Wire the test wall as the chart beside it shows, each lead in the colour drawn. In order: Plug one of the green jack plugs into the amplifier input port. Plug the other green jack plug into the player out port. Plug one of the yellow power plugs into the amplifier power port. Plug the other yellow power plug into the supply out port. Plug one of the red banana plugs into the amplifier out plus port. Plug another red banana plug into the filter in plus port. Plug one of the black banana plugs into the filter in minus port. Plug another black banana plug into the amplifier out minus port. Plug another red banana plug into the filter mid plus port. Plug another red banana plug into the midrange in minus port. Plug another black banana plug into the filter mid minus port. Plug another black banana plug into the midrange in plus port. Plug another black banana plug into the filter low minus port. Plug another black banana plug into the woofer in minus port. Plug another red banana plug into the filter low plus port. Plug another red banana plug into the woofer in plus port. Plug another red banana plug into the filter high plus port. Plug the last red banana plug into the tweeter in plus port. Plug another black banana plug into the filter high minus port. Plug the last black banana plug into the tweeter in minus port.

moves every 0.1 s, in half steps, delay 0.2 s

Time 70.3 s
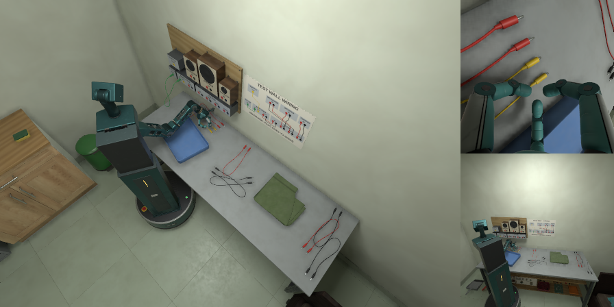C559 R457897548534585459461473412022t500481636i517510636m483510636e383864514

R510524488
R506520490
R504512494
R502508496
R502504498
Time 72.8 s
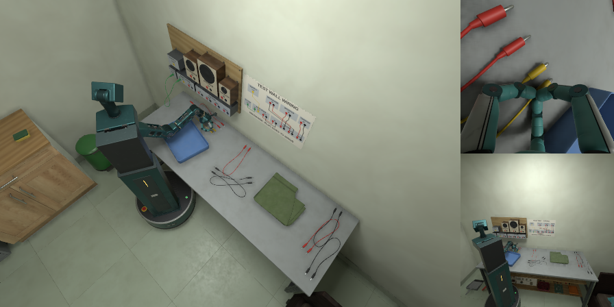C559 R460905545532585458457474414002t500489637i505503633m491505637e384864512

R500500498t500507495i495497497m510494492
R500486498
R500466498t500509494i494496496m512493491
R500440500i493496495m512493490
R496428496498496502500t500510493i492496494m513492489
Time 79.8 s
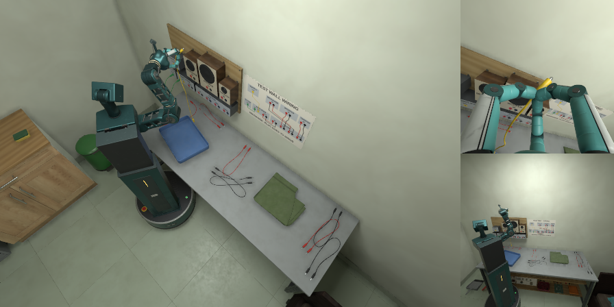C559 R434708525568517572571509430000t500490637i504503634m491505638e419765471

hold
hold
hold
hold
hold
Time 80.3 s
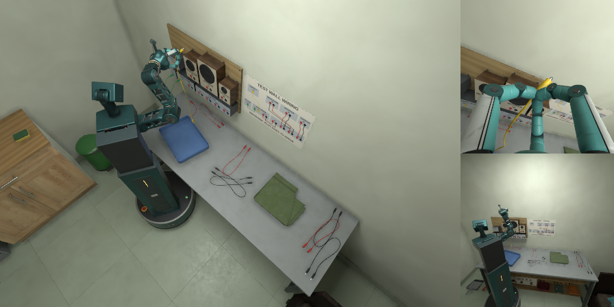C559 R434708525568517572571509430000t500490637i504503634m491505638e419765471

hold
hold
hold
hold
hold
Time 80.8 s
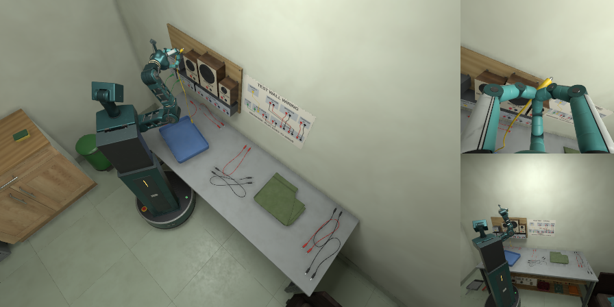C559 R434708525568517572571509430000t500490637i504503634m491505638e419765471

hold
hold
hold
hold
hold
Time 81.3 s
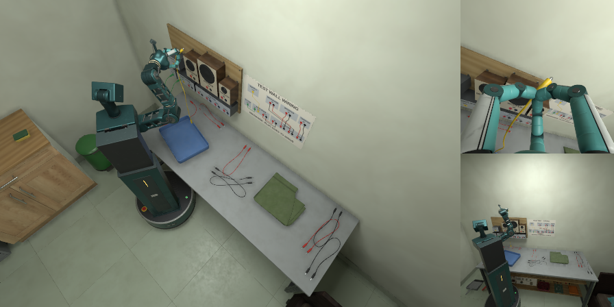C559 R434708525568517572571509430000t500490637i504503634m491505638e419765471

hold
hold
hold
hold
hold
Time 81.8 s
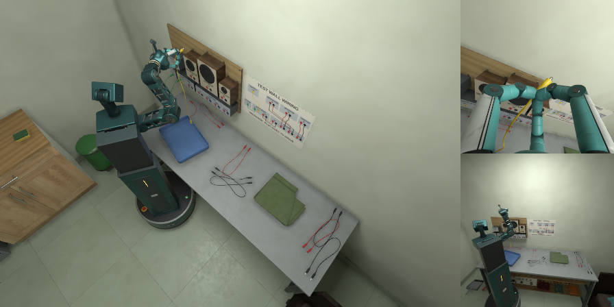C559 R434708525568517572571509430000t500490637i504503634m491505638e419765471

hold
hold
hold
hold
hold
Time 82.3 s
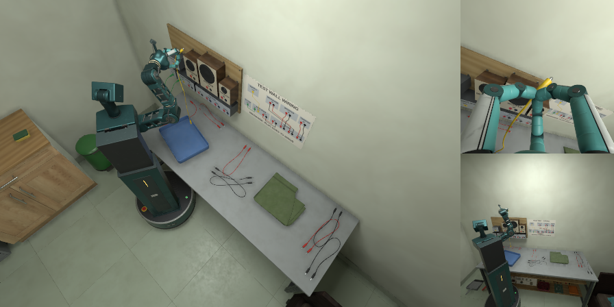C559 R434708525568517572571509430000t500490637i504503634m491505638e419765471

hold
hold
hold
hold
hold
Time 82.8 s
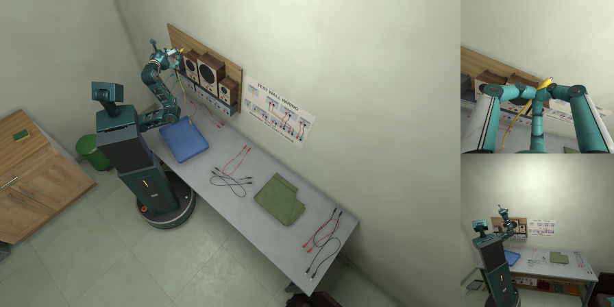C559 R434708525568517572571509430000t500490637i504503634m491505638e419765471

hold
hold
hold
R496514500498498502500
R490530498498496502500
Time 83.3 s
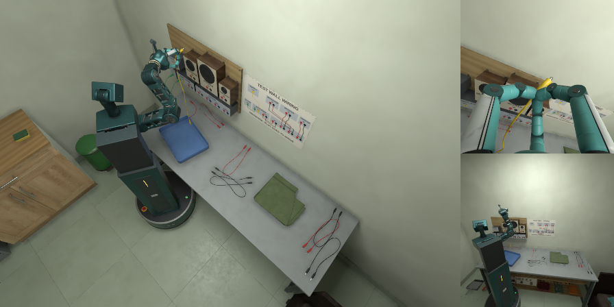C559 R434708525568517572571509430000t500490637i504503634m491505638e419765471

R488546496496494502500
R484560496494492504500
R480578494490488506500
R476590494488484506500t500517486i484491484m522487478
R470604498486482508500t500519485i482490482m524486476
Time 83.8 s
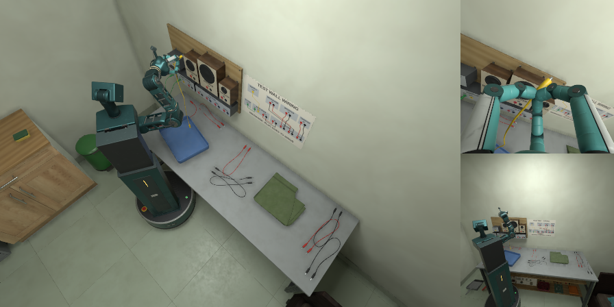C559 R430719525564521574575508434000t500490637i504503634m491505638e422772469

R468614506486480510500t500520483i480488479m525485473
R466618522486480512500
R466614542486484512500t500520482
R470596572488488514500
R474580596490490516500
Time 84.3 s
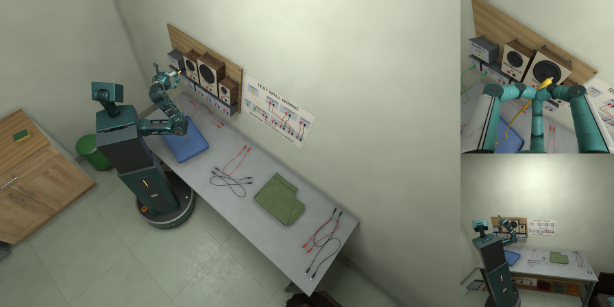C559 R422749527549534580584507446000t500490638i504503634m491505638e426792469

R476568610490492518500
R476564612490496516500
R474570604490496514500
R470582590490496512500
R470596576492494510500
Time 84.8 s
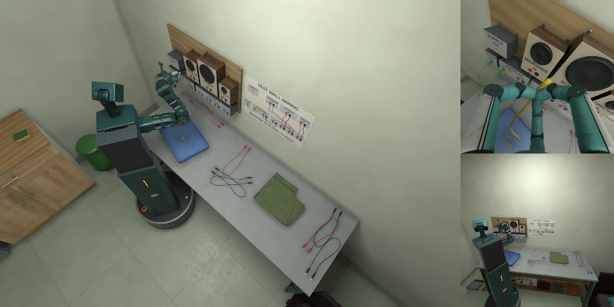C559 R415770553538547580586515451000t500490638i504503634m491505638e423808500

R472604568492492508500
R472608562490490508500t500519484i481489481m524486475
R472610560490490510500t500519483i481489480m525486474
R470610558490488508500t500520482i480488479m526485472
R466612554490488506500
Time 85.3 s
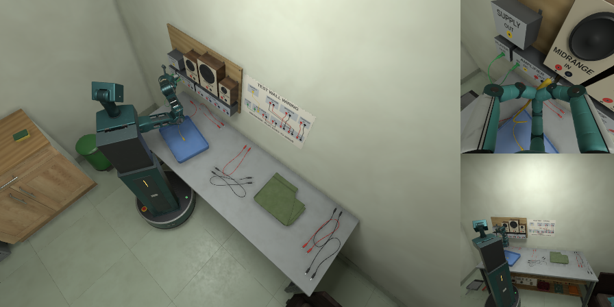C559 R407797573528557577588518455000t500490638i504503634m491505638e408831519

R458612548488488504500
R452608542488486502500
R464596546488486500500
R482580550490488500500
R508546548t500519484i482489481m524486475
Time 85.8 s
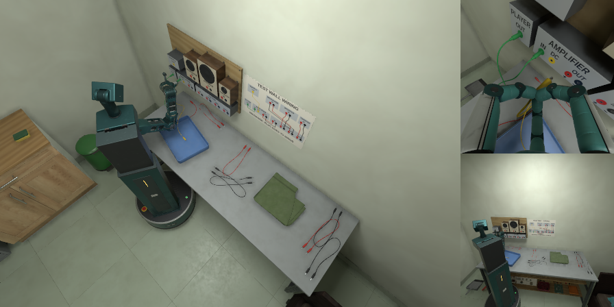C559 R396827586516566574592518464000t500490638i504503634m491505638e390853523

R524516540498498500500t500520482i480488479m526485472
R522500522
Rt500519484i481489481m524486475
Rt500516487i485491486m520488480
Rt500515488i485492487m520488481
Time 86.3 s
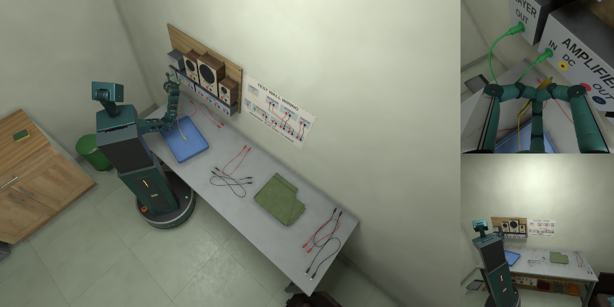C559 R398835596513569571593516467000t500490638i504503634m491505638e385856524

hold
hold
hold
hold
hold
